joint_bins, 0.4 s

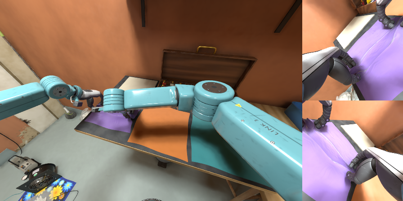R joints 95 -6 -94 83 -132 93 -79, 522 92 14, -1 0 -100, 98 -20 -1, 17, tips 16 37 121, 21 65 124, 5 72 124. L joints 92 58 -88 97 75 -50 15, 589 268 15, -1 0 -100, -89 46 1, 31, tips 16 -26 124, 21 -70 125, 4 -74 125. Torso joints 227. Base. Head -3 43. Camera 184 -4 426, 73 -4 -68, -5 -100 0

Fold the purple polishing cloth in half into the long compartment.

128 128 128 128 128 128 128 16 128 131 128 128 124 128 128 125 128 128 128 128 128 128 128 128 21 128 123 127 127 132 127 128 131 128 128 128 128 128 128 128
